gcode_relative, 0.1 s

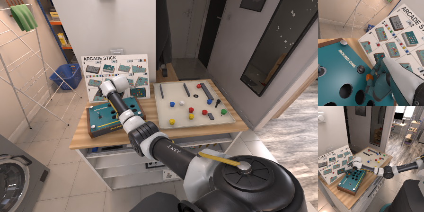R 704 -223 62, -1 -1 -100, 100 0 -1, 6, tips 18 32 107, 18 60 108, 6 45 63, -10 43 56, -22 42 51. Base. Head -38 42. Camera 72 -54 611, 57 -46 -69, -61 -79 2

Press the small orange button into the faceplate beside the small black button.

G91 G1 X0.1 Y-0.3 Z-3.5 A0.0 B0.0 C0.0 S0.0
